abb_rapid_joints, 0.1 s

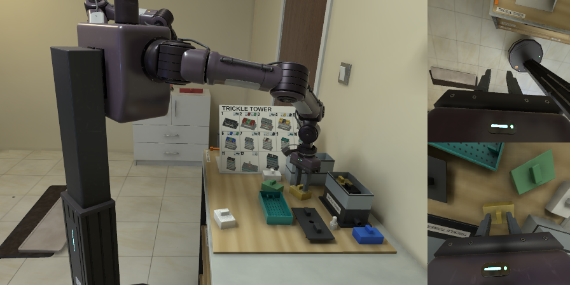R joints 82 50 -110 69 -63 4 -52, 532 -387 52, 0 0 -100, 30 95 0, 34. L joints 148 57 -131 126 -82 28 117, 384 258 335, 0 0 -100, -55 -83 0, 34. Torso joints 856. Base. Camera -451 -916 584, 66 67 -34, 73 -69 5
T_ROB_R: MoveAbsJ [82.4,49.9,-110.5,68.6,-63.4,4.4,-51.8], vmax, fine, tool0;
T_ROB_R: g_MoveTo 33.9;
T_ROB_L: MoveAbsJ [147.6,57.0,-130.9,126.5,-81.6,28.1,117.1], vmax, fine, tool0;
T_ROB_L: g_MoveTo 34.2;
Set_torso [855.5];
Set_base [0.0,0.0,0.0];

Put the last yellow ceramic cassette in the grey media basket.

T_ROB_R: g_MoveTo 3.2;
